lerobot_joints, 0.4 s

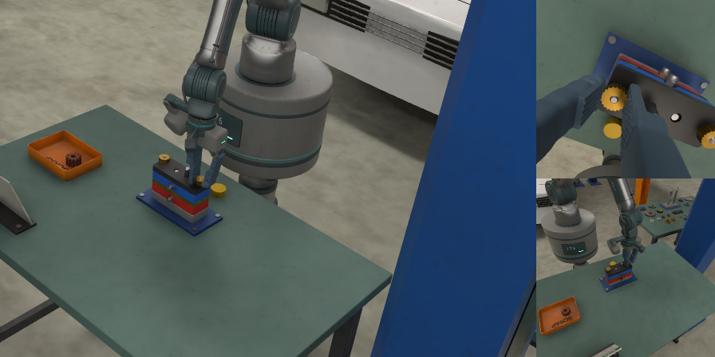R joints -33 34 113 0 32 -167, 448 272 120, 0 0 -100, 34 -94 0, 23. Torso joints 244. Base. Camera 1370 1477 1170, -57 -60 -56, -77 62 12
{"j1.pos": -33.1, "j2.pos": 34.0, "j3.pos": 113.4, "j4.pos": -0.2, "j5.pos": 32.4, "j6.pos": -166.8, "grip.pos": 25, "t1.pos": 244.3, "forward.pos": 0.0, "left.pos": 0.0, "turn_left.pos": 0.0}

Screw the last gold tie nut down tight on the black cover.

{"j1.pos": -33.0, "j2.pos": 33.9, "j3.pos": 113.8, "j4.pos": 0.7, "j5.pos": 32.2, "j6.pos": -153.1, "grip.pos": 0, "t1.pos": 244.3, "forward.pos": 0.0, "left.pos": 0.0, "turn_left.pos": 0.0}
